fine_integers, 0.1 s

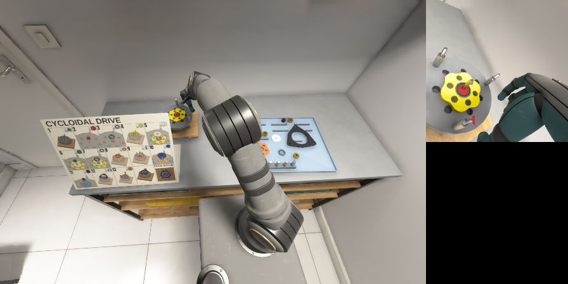R 567 206 147, 0 0 -100, 90 43 0, 36, tips 12 6 96, 13 74 99, 5 37 62. Base. Head -6 57. Camera 10 153 689, 55 -6 -83, -10 -99 0
56728,20602,14702,16718,26590,79,3633,1229,638,9608,1284,7369,9900,504,3692,6239,0,0,0,-1032,9872

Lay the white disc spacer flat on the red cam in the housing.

55086,14592,13065,16624,26648,63,3200,1270,914,9570,1286,7180,9765,507,3692,6228,6,-8,1,-1034,9872
